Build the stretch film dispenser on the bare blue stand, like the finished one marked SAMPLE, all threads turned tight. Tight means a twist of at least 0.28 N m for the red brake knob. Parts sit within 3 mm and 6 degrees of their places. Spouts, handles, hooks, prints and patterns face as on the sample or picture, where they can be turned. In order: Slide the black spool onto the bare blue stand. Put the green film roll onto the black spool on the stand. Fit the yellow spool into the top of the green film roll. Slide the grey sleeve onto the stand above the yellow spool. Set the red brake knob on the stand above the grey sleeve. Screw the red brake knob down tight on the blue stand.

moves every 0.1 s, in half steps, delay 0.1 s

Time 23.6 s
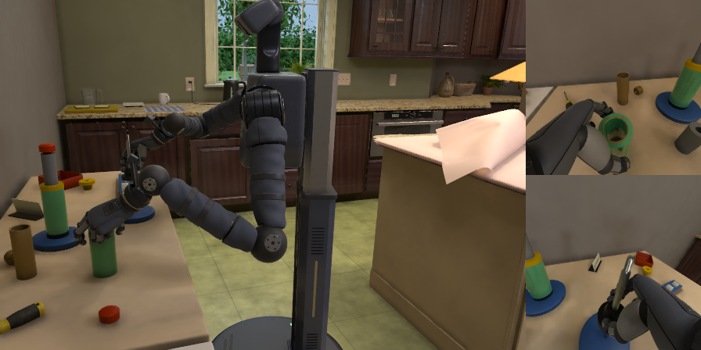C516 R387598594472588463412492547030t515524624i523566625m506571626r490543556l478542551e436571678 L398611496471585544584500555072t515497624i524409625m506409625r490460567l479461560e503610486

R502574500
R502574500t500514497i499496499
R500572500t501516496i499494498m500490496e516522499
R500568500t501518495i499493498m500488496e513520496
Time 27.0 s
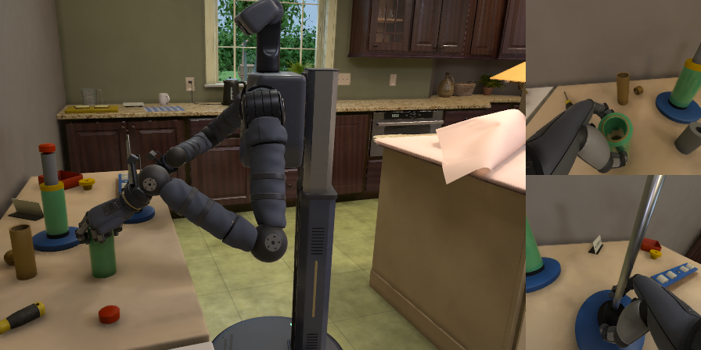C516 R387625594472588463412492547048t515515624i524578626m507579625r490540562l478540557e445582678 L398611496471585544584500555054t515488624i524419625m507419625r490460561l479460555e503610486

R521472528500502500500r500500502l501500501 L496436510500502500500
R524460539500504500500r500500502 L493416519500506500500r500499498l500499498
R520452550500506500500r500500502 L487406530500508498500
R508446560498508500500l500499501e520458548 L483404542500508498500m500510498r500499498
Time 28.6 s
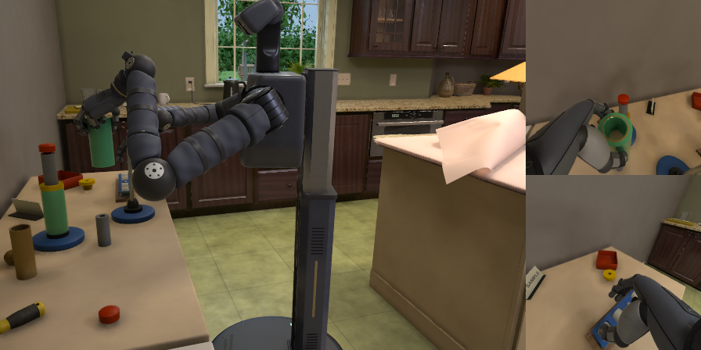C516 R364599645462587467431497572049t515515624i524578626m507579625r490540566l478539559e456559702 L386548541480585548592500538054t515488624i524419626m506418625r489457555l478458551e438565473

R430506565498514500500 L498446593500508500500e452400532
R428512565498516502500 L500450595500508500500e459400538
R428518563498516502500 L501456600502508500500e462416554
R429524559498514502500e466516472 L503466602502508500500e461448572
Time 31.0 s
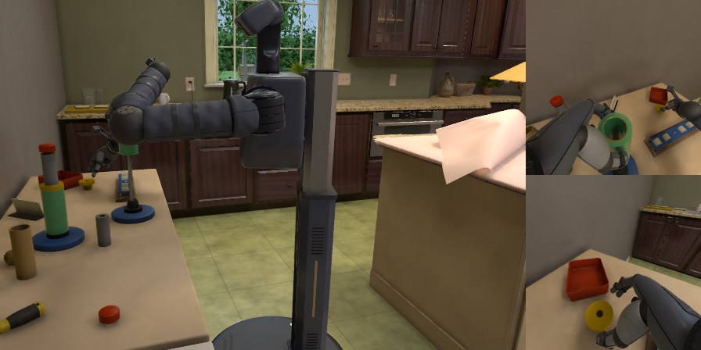C516 R322619673454585475452500588073t515503625i524590626m507591625r490540566l478539559e435568680 L387557595487585551597501525054t515488624i523420625m506419625r489457555l478458551e419544500

R489524492 L502592498
R489522492 L502590500t501477497m501509499e514548488
R491520494 L500590500e514542488
R493516495 L500590498
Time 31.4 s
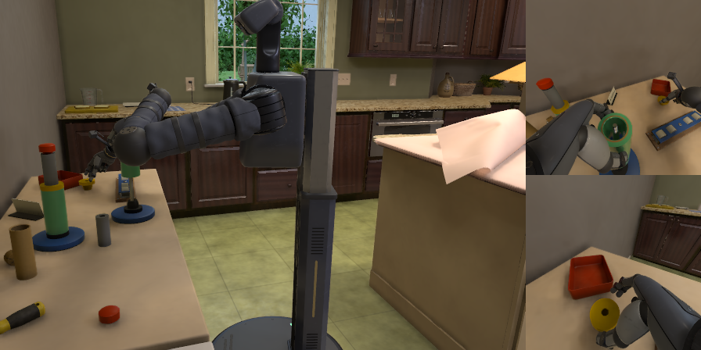C516 R320624671454585475452500588073t515503625i524590626m507591625r490540566l478539559e433569675 L387576595487585551597500525054t515488624i523420625m506419625r489457555l478458551e422555498

R492512497 L500582498
R492510497 L500570498
R494508497 L500554500
R498506498 L502540500e508518499
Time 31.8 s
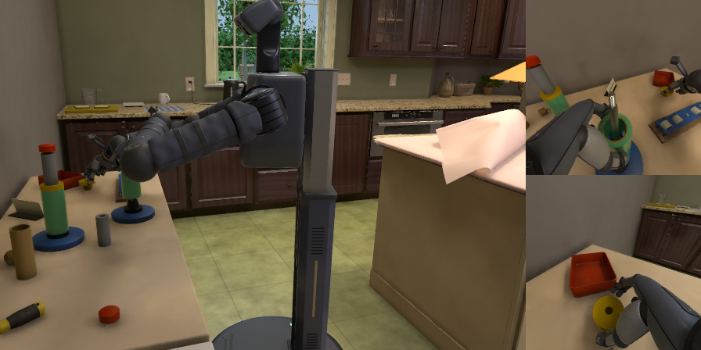C516 R318627670454585475452500588073t515503625i524590626m507591625r490540566l478539559e431570671 L387594595487585551597500525054t514488624i523420625m507418625r489457555l478458551e425565496

R498504498 L502528500e504508499
L500522500
L500516498
L500510498
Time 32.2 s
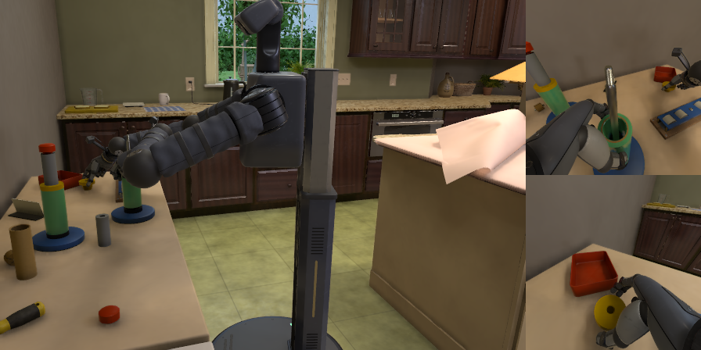C516 R317628670454585475452500588073t515503625i524590626m507591625r490540566l478539559e430570670 L387601595487585551597500525054t514488624i523420625m507418625r489457555l478458551e427568496

hold
hold
hold
Rt500503500i500496500m500495500 L500502500t502484498i499509499m500507499
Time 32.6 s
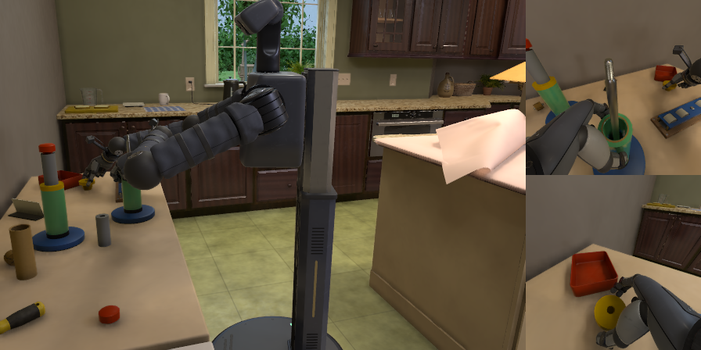C516 R317628670454585475452500588073t515503625i524590626m507591625r490540566l478539559e430570670 L387602595487585551597500525054t514488624i523420625m507418625r489457555l478458551e427569496

R500500500t500510500i500489500m500488500 Lt501495500i500503500m500502500
Ri500489500m500488500 Lt500501500i500499500m500499500
Rt500509500i500489500m500489500 Lt499502500i500498500m500498500
Rt500501500i499500500m500498500 Lt499503500i500497500m500496500
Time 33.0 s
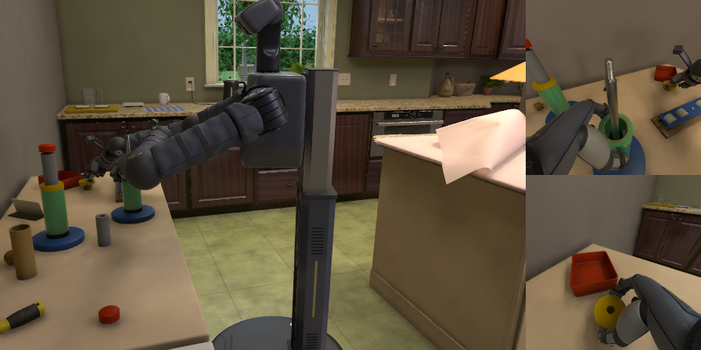C516 R317628670454585475452500588058t515509625i524581626m507581626r490540566l478539559e430570670 L387602595487585551597500525057t515490625i524418625m507417626r489457555l478458551e427569496

Rt500511499i499497499m499495498r500500498l501500498 Lt499504500i500496500m500495500
Rt501520498i499494499m499492498r500500497 Lt500506500i500493500m500494500r500501502l500501501
Rt501522497i499492499m500491497l501501497 Li500495500m500496500r500502506l501502505
Rt501523497i499489499m500487497r500500497 Lt501502500r500502504l501503505
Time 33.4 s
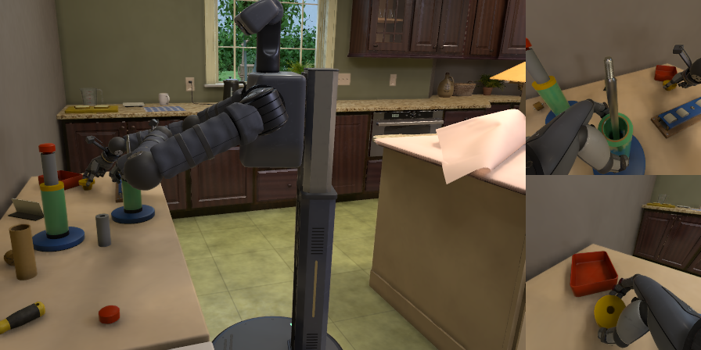C516 R317628670454585475452500588056t516510625i523581625m506581625r490540564l479539558e430570670 L387603595487585551597500525068t514495625i524412625m507411626r490457556l478458551e427569496

Ri499488499r500500497l501500498 Lr500502507l501502506
R500496500l500500498 L500498498l500500503
R500488500t500522497r500500497l500500498 L503494494r500501505l500499503
R502470498 L504488489l501500502
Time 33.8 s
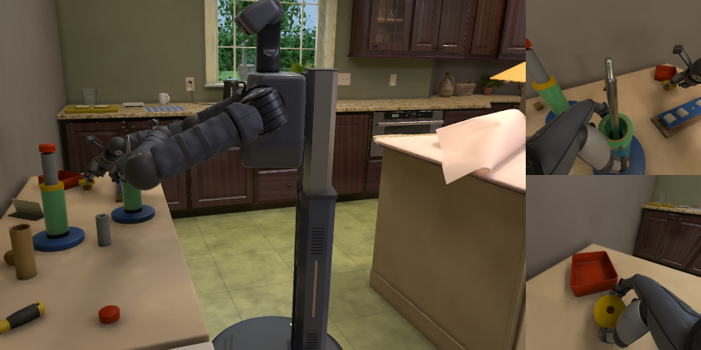C516 R317628670454585475452500588055t516510625i523580625m506580625r490540561l479540555e430570670 L387602594487585551597500525070t515496624i524411625m507410626r490460564l478461557e427569496

R507444493500496500500r500501497l500501498 L506480479
R515420484498492500500 L507472469
R525404474498488500500e521466554 L510464457500498500500
R534400465500486500500r500501498l500501498e523462555 L509458449500494500500
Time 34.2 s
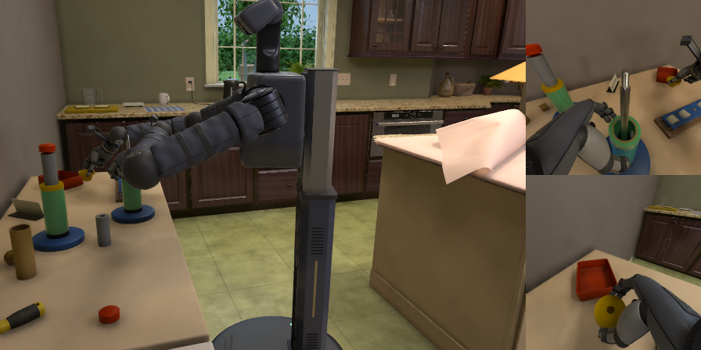C516 R319615668455585473449500586055t515510625i523580625m506580625r490541558l478541553e432567676 L388598589487585551597500525070t515496624i524411625m507410626r490460566l479461559e428567492

R542404455500484500500e524466549 L502456440500490500500
R548410447500484498500 L498460431500488500500
R553416442500486498500r500501499 L497468424500486500500e522476441
R555420441500486500500 L496474418502486500500e529474440
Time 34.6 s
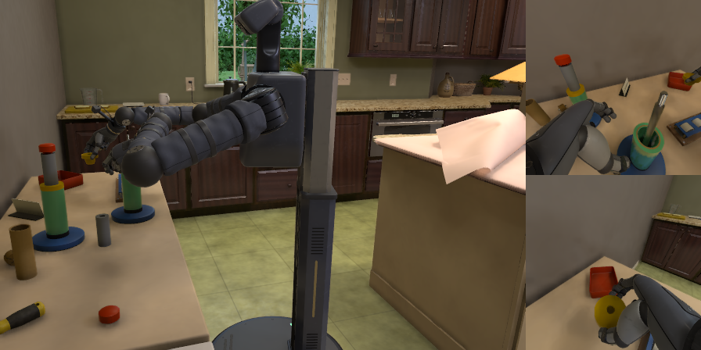C516 R329596658458585469441500580055t515510625i523580625m506580625r490541556l478542551e437560686 L389589576483585550595500532070t515496624i524411625m507410626r490460566l479461559e431562482

R558422437500484500500 L494478416502484500500
R560426435498484500500 L497486414500484500500
R562430434498486500500 L501496415500486500500
R562432434500486498500e501474508 L505504416500486500500
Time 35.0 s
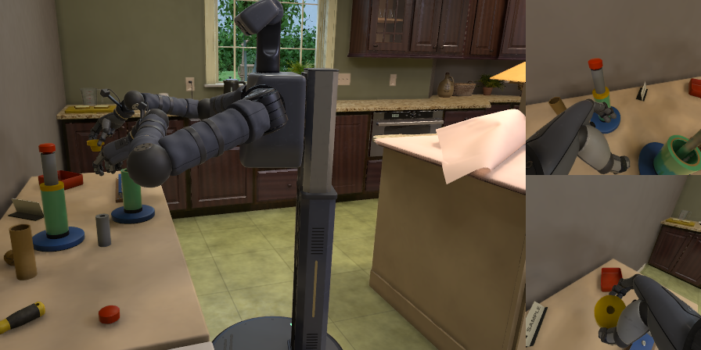C516 R341580645461585464433500574055t515510625i523580625m506580625r490542556l478542551e440556691 L387585558477584548590500543070t515496625i524411625m507410626r490460566l479461559e438558469

R563434430500484498500e495472503 L509514416502484500500
R563434428500484500500 L510522419502484500500
R565438428498486500500 L513534423500484500500
R568442427498486498500 L516544432500484500500e556498461
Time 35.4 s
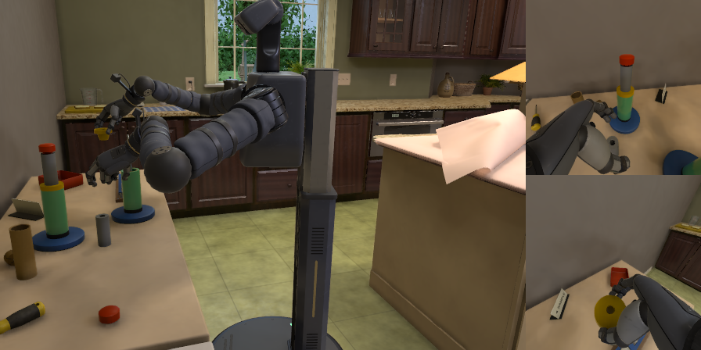C516 R355566630465585461425499566055t515510625i523580625m506580625r490542556l478542551e440551692 L389589540472584546585500552070t515496625i524411625m507410626r490460566l479461559e451557457

R568446425500484498500 L514556444500484500500
R568450423500484500500 L510562457500486500500
R570456423500486500500e470478472 L502566474500486500500
R570466423498486500500e471478471 L498560487500488500500
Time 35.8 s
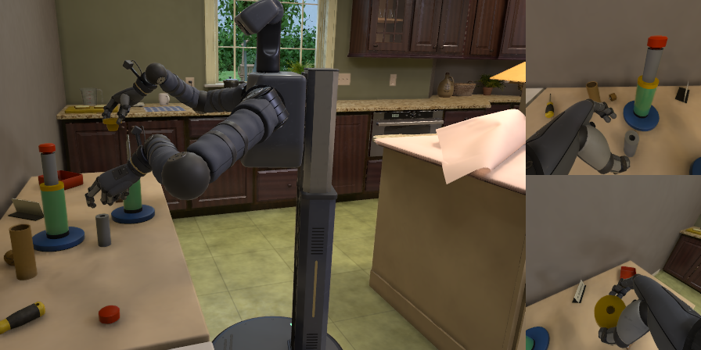C516 R370555614469585457419500558055t515510625i523580625m506580625r490542556l478542551e436548689 L391601529467584543579500562070t515496625i524411625m507410626r490460566l479461559e461559451

R570480423498486498500 L496544499500492500500
R565494430500486498500 L495526503500494502500
R548502447500490500500 L497514504
R530506467500494500500 L500504502
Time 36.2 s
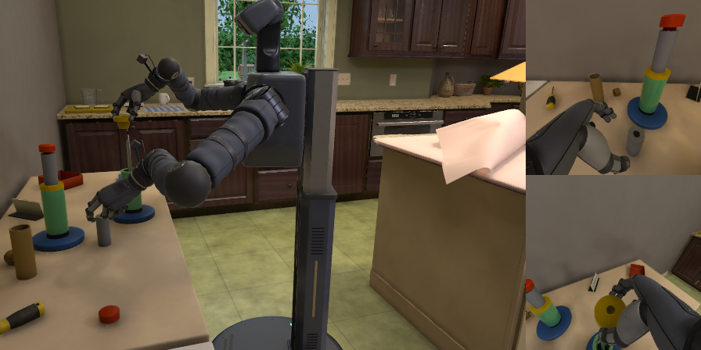C516 R384551599474585455413500550055t515510625i523580625m506580625r490542556l478542551e429545681 L390609529464583541575500566070t515496625i524411625m507410626r490460566l479461559e461563452

R515504484
hold
hold
L500500500i500501500m500501500
R500502502 L498504502t500491500i500509500m500509500
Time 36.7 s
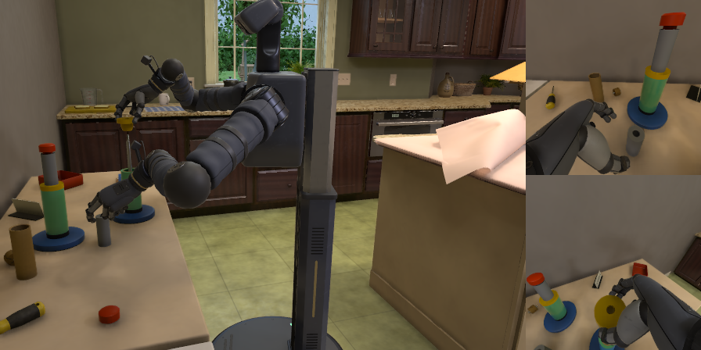C516 R387552596474585454413500549055t515510625i523580625m506580625r490542556l478542551e427545678 L390609529463584541575500566070t515496625i524411625m507410626r490460566l479461559e461564453

R500508502498500498500 L495510505t500497500i500501500m500501500
R500514502 L492518509t500490500i500504500m500504499r500499498l500500499
R500518502 L490526512t500496500i500505500m500505500r500499500l500500501
R500522500 L487534518i500505500m500505500l500500501
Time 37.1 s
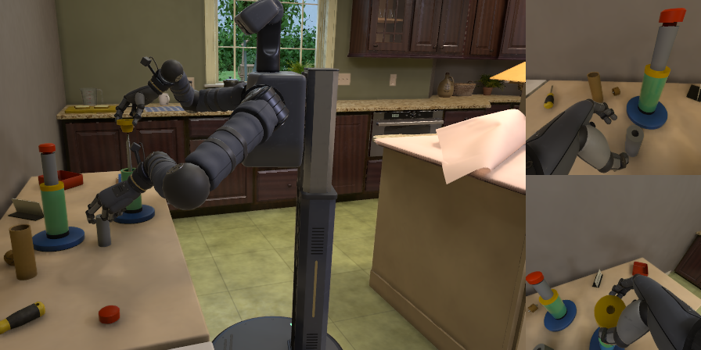C516 R387554596475585454413501549055t515510625i523580625m506580625r490542556l478542551e428546679 L389611529463584541575500566061t515490625i524415626m507414625r490460566l479461559e460565454

R500526500 L482538519t500497500i500505500m500505500r500500501l500500501
R500526500 L482538519t500495500e482520521
R500526500 L484538520t501486498i499506499m500506499r500500497l500500498e482518521
R500532500 L485532518t500498500i500502500m500502500r500501500l501500500
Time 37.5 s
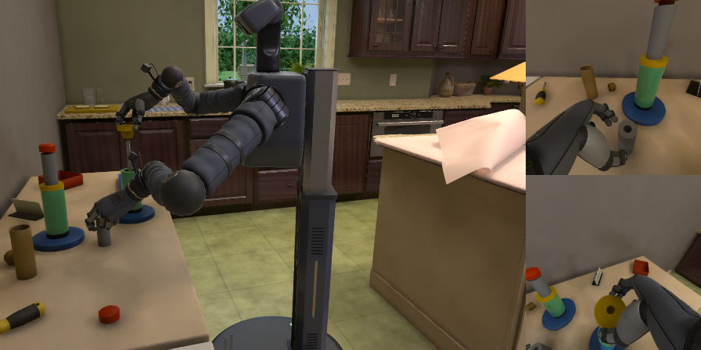C516 R387559596475585454413501549055t515510625i523580625m506580625r490542556l478542551e429549680 L386619533464584541575500566049t515485625i524421626m507421625r490460566l478461560e457570458

R500540500 L487528514t500503500i500499500r500500501
R502552500e514522513 L492522511m500498501l500500501
R502560500 L495516507i500499500
R500566500 L495510505
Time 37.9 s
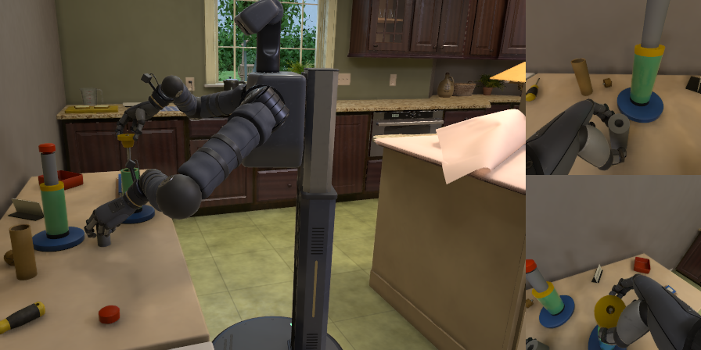C516 R387568596475585454413501549055t515510625i523580625m506580625r490542556l478542551e431553681 L383625536464584541575500566045t515483624i524422625m507423625r490460566l479461560e455573462

R500568500 L497506504
R500566500
R500560500
R500548500
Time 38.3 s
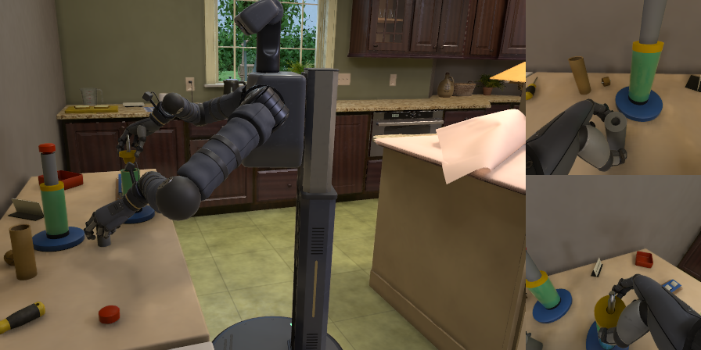C516 R387582596475585454413501549055t515510625i523580625m506580625r490542556l478542551e435561683 L382627537463584541575500566047t515484624i524422625m507422626r490460566l478461560e454574463

R502536502e509510506
R502528500
R500522500
R500516500
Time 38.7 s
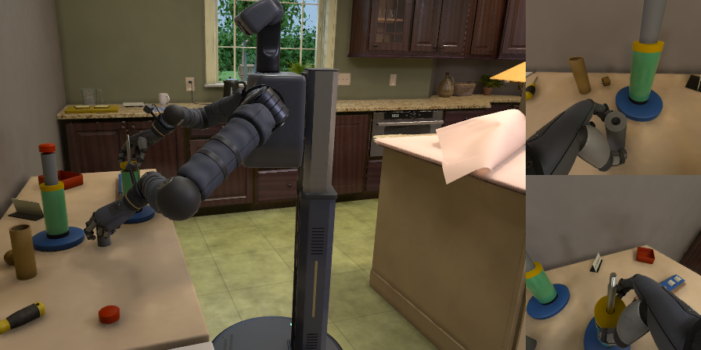C516 R387591596475585454413501549055t515510625i523580625m506580625r490542556l478542551e437564684 L383627537463584541575500566047t515484624i524422625m507422626r490460566l478461560e454575463

R500508500
R500502500
hold
hold
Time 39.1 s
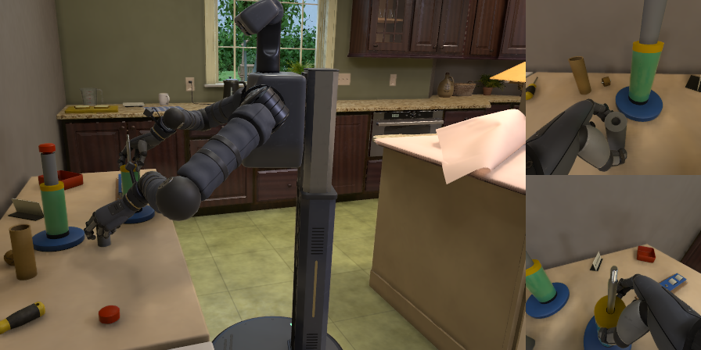C516 R387593596475585454413501549055t515510625i523580625m506580625r490542556l478542551e437565684 L383627537463584541575500566047t515484624i524422625m507422626r490460566l478461560e454575463

Rt501512499i500494499m500494499 Lt500491500i500508500m500509500
Rt500501500i499500500m500499500 Lt500487500i500512500m500513500
Rt500499500i500502500m500502500 Lt500488500i500512500m500513500
Rt500498500i500503500m500503500 Li500505500m500503499
Rt500497500i500504500m500504500 Lt500495498i500501499m499503498r500500499
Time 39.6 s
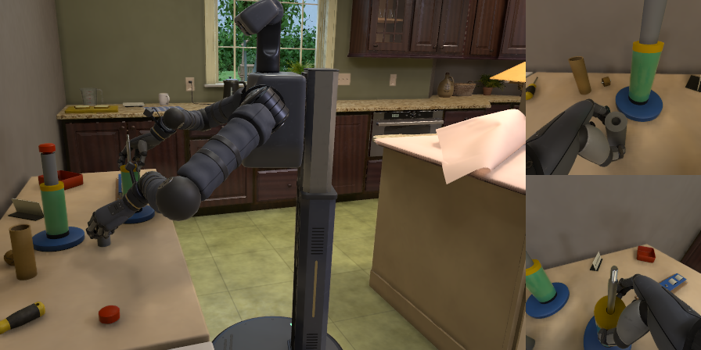C516 R387593596475585454413501549059t515508625i523581625m506582625r490542556l478542551e437565684 L383627537463583541575500566031t515477625i524432626m507431627r490460566l478461560e454575463

Rt500493500i500508500m500508500r500499502l500499501 Lt501486496i499504498m499506497r500500497l501500498
Rt500495500r500497503l501497503 Lt502479494i498509497m499511496
R500500500t500498500r500499506l501498505 Lt502478494i499510498m500512496r500500497l501499497
Rm500501500r500499504 Li499511498r500500497
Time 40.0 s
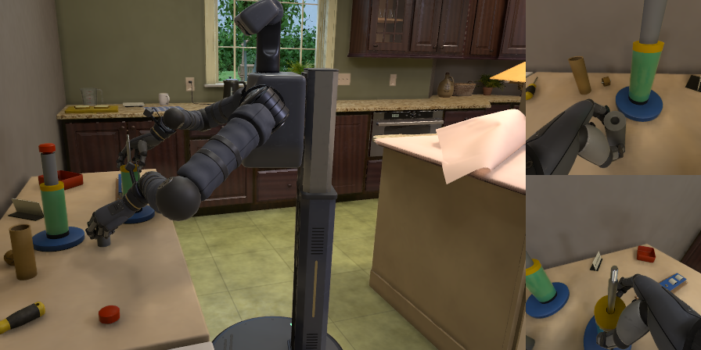C516 R387593596475585454413501549072t515503625i524589625m506590625r490540558l479540553e437565684 L383627537463584541575500566029t516475624i523431625m506431625r490460564l479461558e454575463

Rr500500503l500500502 Lt501479494l501500497
R503500505r500500502l500500502 L500494500r500500497l500500498
R508498514r500500502 L500484500l500500498
R516502527r500500502 L500464502500502500500r500499497l500500498
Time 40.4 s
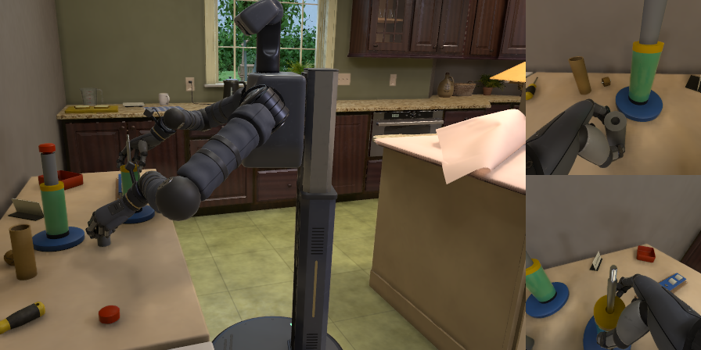C516 R387593596475585454413501549072t515503625i524590625m506590625r491540563l479539557e438565684 L383626537464584541575500566029t515476624i524432626m507431625r490460561l479460555e454574463

R525512541500498500500r500500502l500500502 L501440506500506500500e492472490
R528528548500498502500r500500502 L502418514500510500500r500499497l500499498e486462489
R527546545499498504500 L502404525500512498500e479458492
R522564534497496504500l501500501 L501400531500514498500e474460499
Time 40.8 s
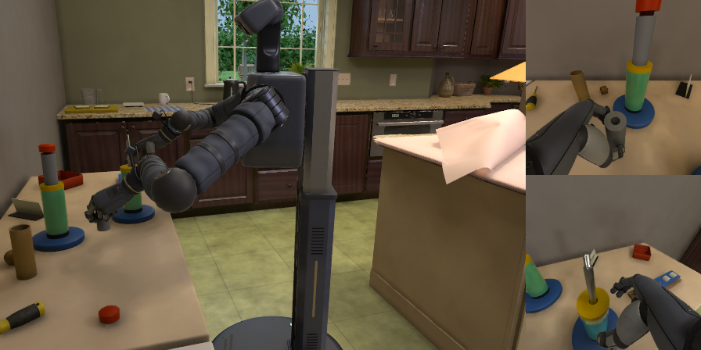C516 R392597605475585453412500548072t515503625i524590625m506590625r491540565l478539559e445564692 L383613539466584543578500562029t515476624i524432626m507431625r490459558l478460553e452569461

R515574521497494506500 L500400536500514500500r500499499l500499499e468462507
R507578507499496508500 L503402543500516500500e465466514
R501576496499496508500 L502404547500516500500e460462519
R496568489499496506500 L502406549500514500500e457460525
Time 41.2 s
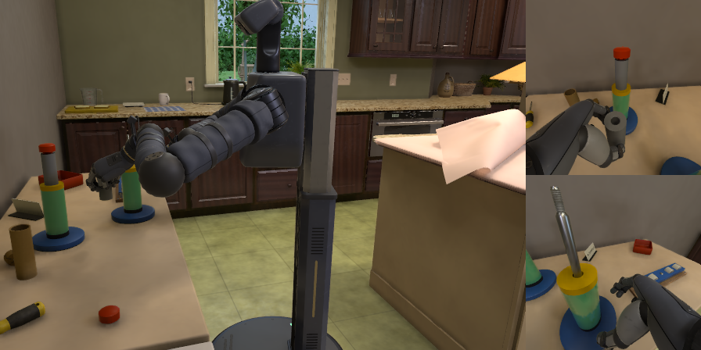C516 R394612608473583451411497545072t515503625i524590625m506590625r491540566l479539559e455568697 L383591548471584546585500553029t515476624i524432626m507431625r490458557l478458551e446561462

R493558484 L503408553500514500500e453460535
R491546482500498502500 L504410560500514500500e453462538
R491536482 L503414562500514500500e452458544
R492526486 L503416565502516500500
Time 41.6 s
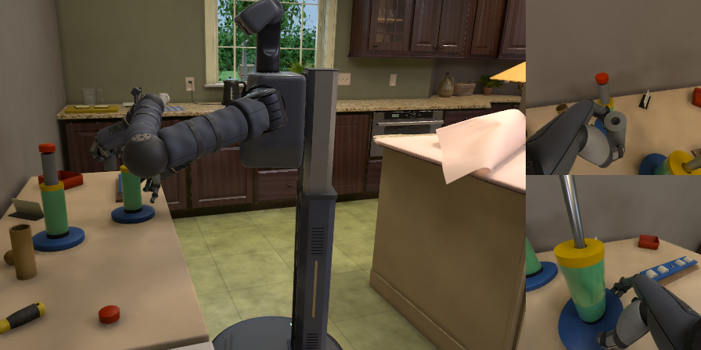C516 R393624605472582450410495543072t515503625i524590625m506590625r491540566l479539559e456574694 L384572560476584549590500544029t515476624i524432625m507431625r490458557l478458551e436553469

R493516491 L504420572502516500500
R497508495 L505426578500514500500
L506434582500514500500
L505450586500514500500
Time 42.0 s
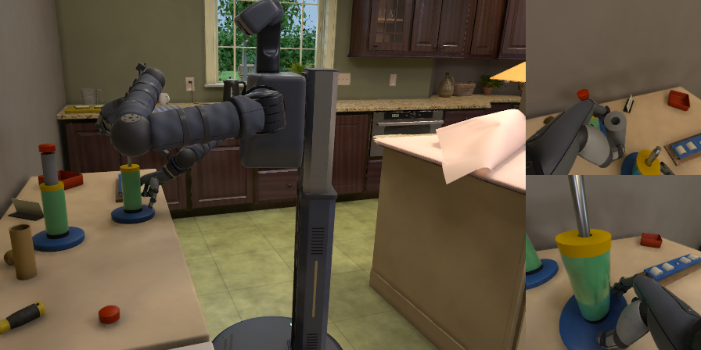C516 R392627603472582450410495543072t515503625i524590625m506590625r491540566l479539559e455577692 L385556575481584552594500534029t515476624i524432625m507431625r490458557l478458551e426544481

L505468588500514500500e470474570
L505486576502512500500e479482563
L505500554502508500500e487496540
L503504529
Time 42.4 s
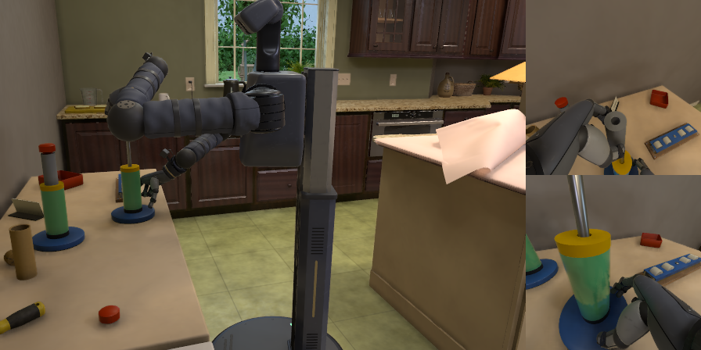C516 R391627603472582450410495543072t515503625i524590625m506590625r491540566l479539559e455577691 L386550593487584553597499525029t515476624i524432626m507431625r490458557l478458551e420539496

hold
L500498502
hold
R500500500
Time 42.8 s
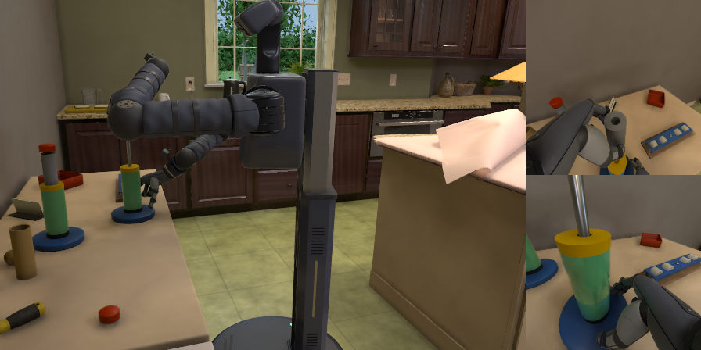C516 R392627603472582450410495543072t515503625i524590625m506590625r491540566l479539559e455577692 L387551595487583554597499525029t515476624i524432626m507431625r490458557l478458551e419539499

L500502498
L500504498
L502510498
L504516499498500502500
L502520498
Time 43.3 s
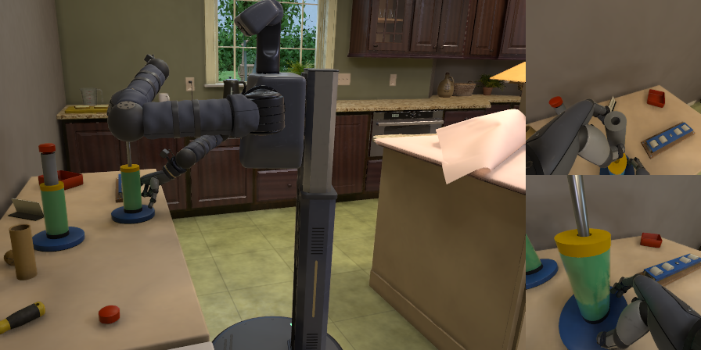C516 R391627603472582450410495543072t515503625i524590625m506590625r491540566l479539559e455577692 L387552595487583554597499525029t515476624i524432626m507431625r490458557l478458551e419540499

L500522498
L500524500
L502526500
L502528500
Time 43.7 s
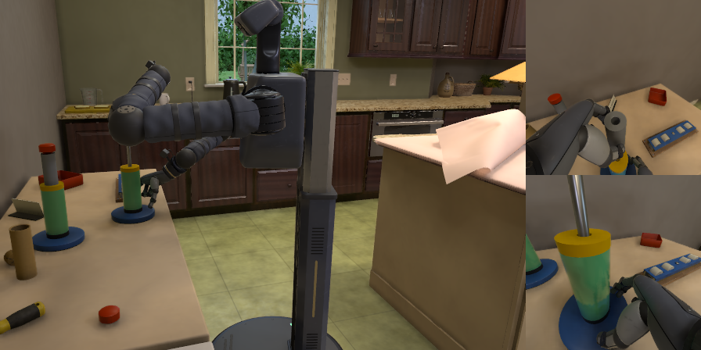C516 R391627603472582450410495543072t515503625i524590625m506590625r491540566l479539559e455577692 L387557594486584553597500525029t515476624i524432626m507431625r490458557l478458551e419543499

L500532500
L500542500
L500556498e508526491
L500564498e510532492
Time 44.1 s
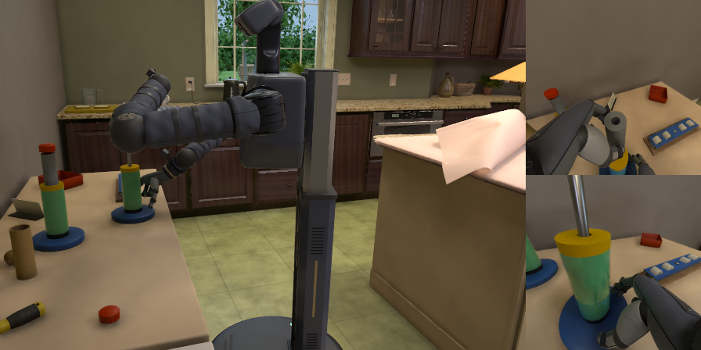C516 R391627603472582450410495543072t515503625i524590625m506590625r491540566l479539559e455577692 L387564595486584553597500525029t515476624i524432626m507431625r490458557l478458551e420547498

L500568498e510532492
L500562500
L500546500
L500530500
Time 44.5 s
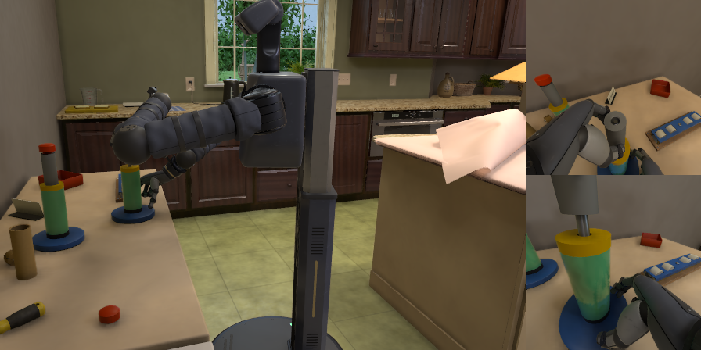C516 R392627603472582450410495543072t515503625i524590625m506590625r491540566l479539559e455577691 L387578594486584553597500525029t515476624i524432626m507431625r490458557l478458551e422554496

L500516500
L500508500
hold
hold
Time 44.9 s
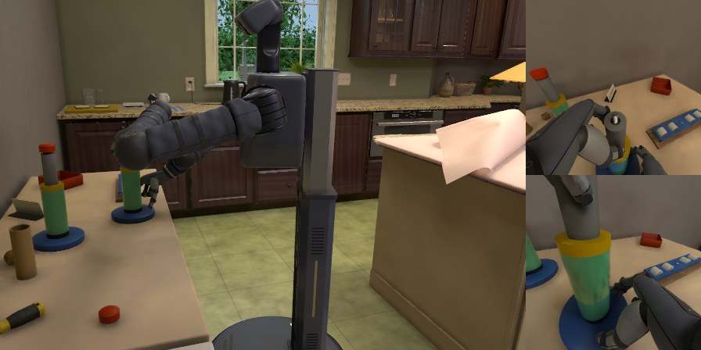C516 R392627603472582450410495543072t515503625i524590625m506590625r491540566l479539559e455577691 L387582595486584553597501525029t515476624i524432625m507431625r490458557l478458551e423556496

Lt501489498i499505499m500505499
Lt499500500i500501500m500501500
Lt500502500i500498500m500499500
Lt500502500i500497500m500497500
Lt500503500i500496500m500496500
Lt500507500i500492500m500493500r500501502l500501501
Lt500505500r500500504l500502504
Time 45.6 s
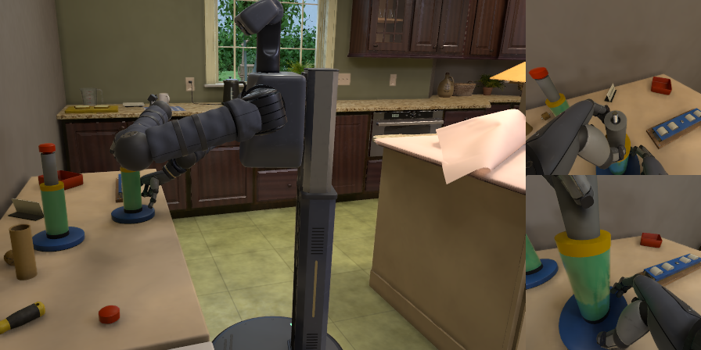C516 R391627603472582450410495543072t515503625i524590625m506590625r491540566l479539559e455577691 L387582595486584553597500525036t515479625i524428626m507427626r490458557l478458551e423557496

Lr500501503l500501503
Lr500501506l501502503
Ll501501504
L501494494r500501505l501501504
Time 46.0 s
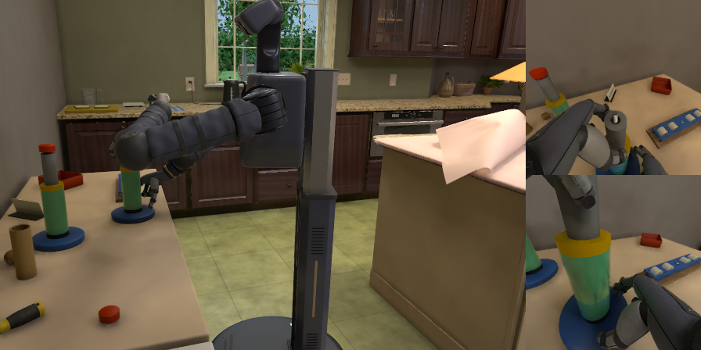C516 R391627603472582450410495543072t515503625i524590625m506590625r491540566l479539559e455577691 L387582595486584553597500525046t515484624i524422626m507423626r490460562l478461555e423557496

L504488487i499501500r500500502l500499503
L507476473r500500502l500500502
L511464459
L511456439496498499500
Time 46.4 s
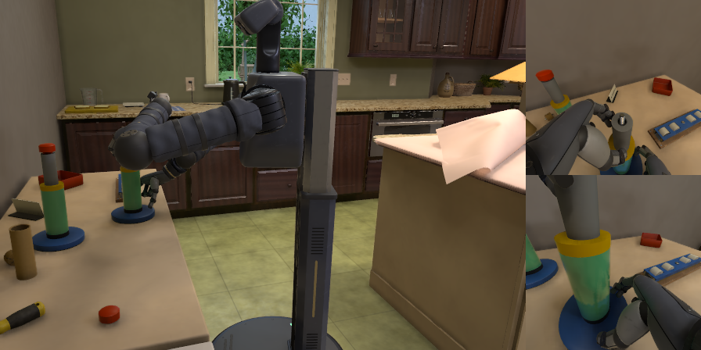C516 R391627603472582450410495543072t515503625i524590625m506590625r491540566l479539559e455577691 L388579591486584553597500525046t515484624i523423626m507423626r490460566l478461559e423556493

L510456421494494497500e519462438
L506468408492490497500
L502484397489488496500
L499500390489488496500
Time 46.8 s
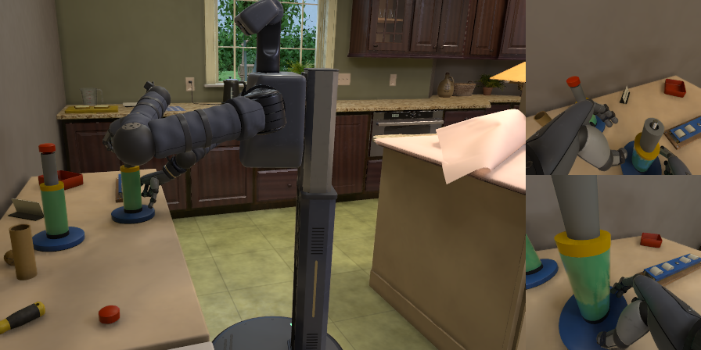C516 R391627603472582450410495543072t515503625i524590625m506590625r491540566l479539559e455577691 L390571573485586548595500530046t515484624i523423626m507423626r490460566l479461560e427549481

L497512390489488496500e554490422
L497522390489488496500e559488427
L499528390489488496500
L500530392489488494500
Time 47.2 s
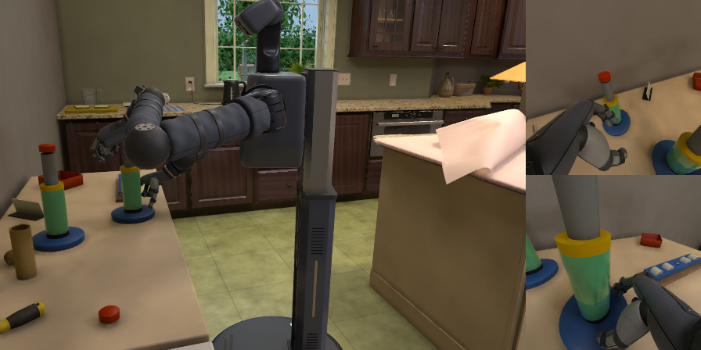C516 R391627603472582450410495543072t515503625i524590625m506590625r491540566l479539559e455577691 L389574549483590539592500538046t515484624i523423626m507423626r490460566l479461560e439547465

L502532393489488494500
L504532393489488494500
L506534394489488494500
L510534394489488494500e575488456
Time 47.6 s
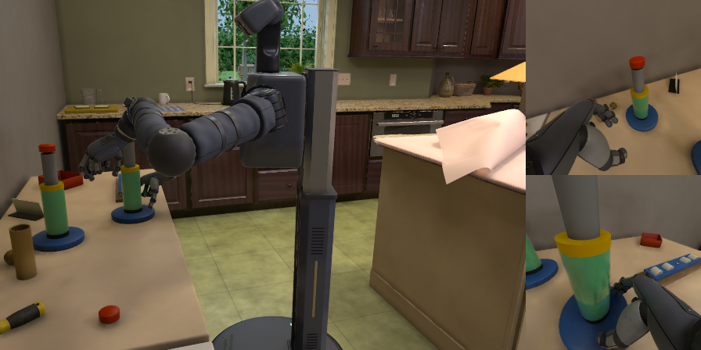C516 R391627603472582450410495543072t515503625i524590625m506590625r491540566l479539559e455577691 L390581526484594531589500546046t515484624i523423626m507423626r490460566l479461560e454547452

L514536395489488494500e574484462
L519536394489488494500e577484465
L521534394489488494500e574484472
L522532394489488494500
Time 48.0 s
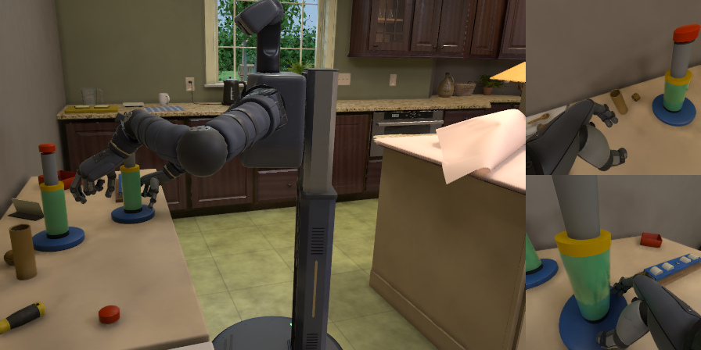C516 R392627603472582450410495543072t515503625i524590625m506590625r491540566l479539559e455577691 L393589503486597522584500554046t515484624i523423626m507423626r490460566l479461560e470544443

L526534397489488492500
L532534398489486492500
L536532399491486492500
L540532399491488492500
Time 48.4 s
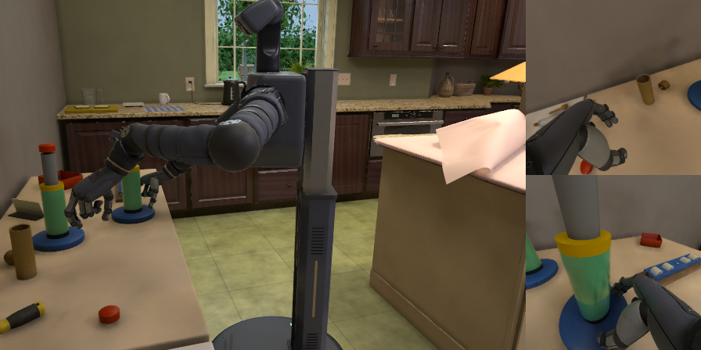C516 R391627603472582450410495543072t515503625i524590625m506590625r491540566l479539559e455577691 L399596481490599514579500561046t515484624i523423626m507423626r490460566l479461560e485540439

L543534402491488492500
L547538407489488492500
L550540409489488492500
L549548417491488492500
